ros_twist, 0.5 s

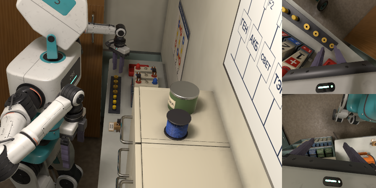R 261 -270 288, 0 0 -100, 0 100 0, 128. L 179 638 86, 0 0 -100, -87 48 0, 40. Base. Camera 626 -1148 1253, -13 80 -59, 97 22 9

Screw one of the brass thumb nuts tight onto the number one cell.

right_twist: {linear: {x: 0.000, y: 0.000, z: 0.000}, angular: {x: 0.00, y: 0.00, z: 0.00}}
right_gripper: {position: 0.128}
left_twist: {linear: {x: -0.019, y: 0.024, z: -0.046}, angular: {x: -0.01, y: 0.00, z: 0.35}}
left_gripper: {position: 0.040}
cmd_vel: {linear: {x: 0.000, y: 0.000}, angular: {z: 0.000}}
